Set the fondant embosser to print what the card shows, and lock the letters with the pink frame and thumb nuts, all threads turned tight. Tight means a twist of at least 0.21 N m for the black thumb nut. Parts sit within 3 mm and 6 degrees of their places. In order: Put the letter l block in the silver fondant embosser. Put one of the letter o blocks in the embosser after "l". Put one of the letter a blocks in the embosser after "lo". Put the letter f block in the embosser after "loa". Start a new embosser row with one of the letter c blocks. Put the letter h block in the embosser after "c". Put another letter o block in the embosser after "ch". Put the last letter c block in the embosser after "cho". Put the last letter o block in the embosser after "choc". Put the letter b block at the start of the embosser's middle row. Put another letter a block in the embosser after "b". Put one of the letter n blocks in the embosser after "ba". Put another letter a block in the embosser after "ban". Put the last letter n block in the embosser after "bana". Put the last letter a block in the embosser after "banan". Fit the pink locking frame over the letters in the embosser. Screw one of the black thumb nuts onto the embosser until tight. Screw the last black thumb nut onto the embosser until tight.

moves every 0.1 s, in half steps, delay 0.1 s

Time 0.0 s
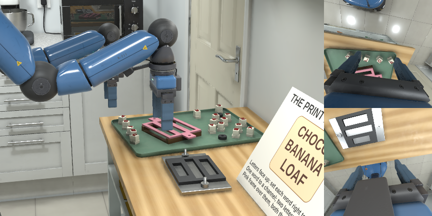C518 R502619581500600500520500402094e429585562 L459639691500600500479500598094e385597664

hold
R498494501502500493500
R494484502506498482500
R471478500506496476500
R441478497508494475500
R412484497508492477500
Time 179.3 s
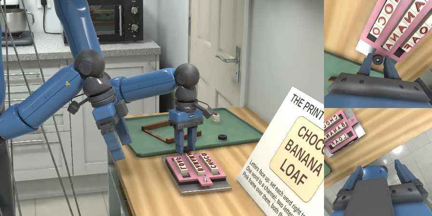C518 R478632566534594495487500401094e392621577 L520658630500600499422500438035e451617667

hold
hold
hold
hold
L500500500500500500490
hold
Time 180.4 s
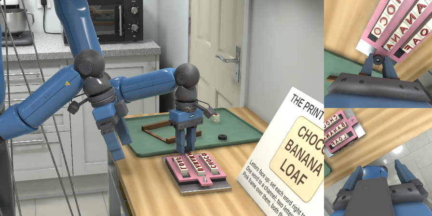C518 R478632566534594495487500401094e392621577 L520658630500600499414499448029e451617667

L500500500500616500500
L500500500500616500500
L500500500500616500500
L500500500500616500500
L500500500499616498500
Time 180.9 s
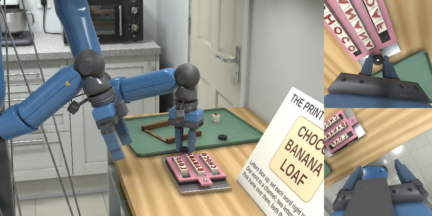C518 R478632566534594495487500401094e392621577 L520659630499600500415499552029e452617666

L502500499499616498500
L502500499500616500500
L502500499500616500500
L502500499498616501500
L502500499498616501500
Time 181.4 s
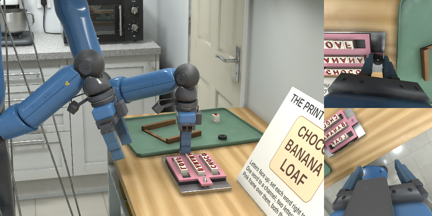C518 R477632566534594495487500401094e392621577 L520659630500600500508500600029e451617666

L502500499500616500500
L501500498498616501500
L501500498498616501500
L501500498498616501500
L501500498498618501500
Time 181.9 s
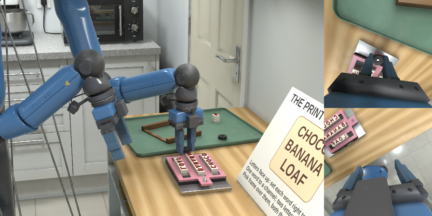C518 R478632566534594495487500401094e392621577 L520659630500600501592500538029e452617666

L501500498498618501500
L501500498498616501500
L499500498498616501500
L499500498498616501500
L499500498498616501500
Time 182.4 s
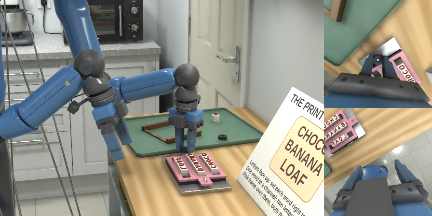C518 R478632566534594495487500401094e392621577 L520659630500600500575500434029e451617666

L499500498500616500500
L499500498500612500510
L499500498500596500506
L499500498500576500500
L500500500500542500500
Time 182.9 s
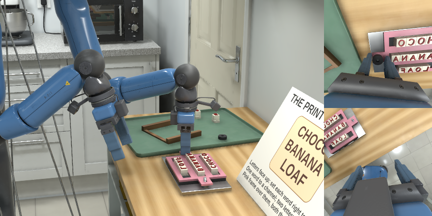C518 R478632566534594495487500401094e392621577 L520659630500600500486500401039e451617666

L500498500500514500500
hold
hold
hold
hold
L501500502500470500500
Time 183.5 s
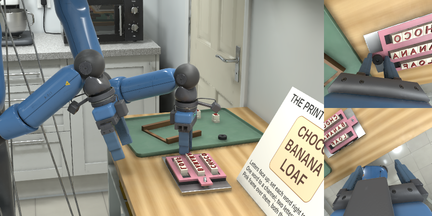C518 R478632566534594495487500401094e392621577 L520659630500600500474500404035e451617666

L501500502500438500500
L498500501500410500500
L498500501500392500500
L500500500500386500500
L500500500500384500500
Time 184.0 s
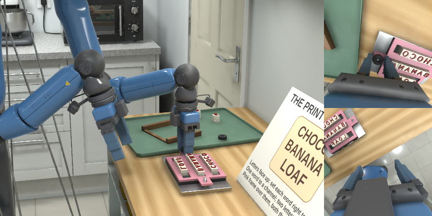C518 R478632566534594495487500401094e392621577 L520659630500600500546500411035e451617667

L500500500500384500500
L500500500500384500500
L500498500500384500500
L500498500500384500500
L500500500500384500500
